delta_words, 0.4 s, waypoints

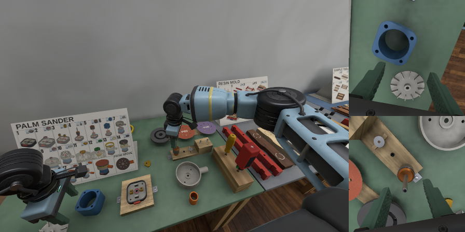R 3 452 407, 1 100 1, -24 1 -97, 50. L -332 459 143, 0 100 0, 27 0 -96, 67. Base. Head -16 36. Camera 566, 0 59 80, 100 0 0

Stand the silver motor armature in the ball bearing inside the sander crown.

R down 9 near 1 tipaway 0 L left 109 down 2 near 47 tipaway 0 open 2 B500500500
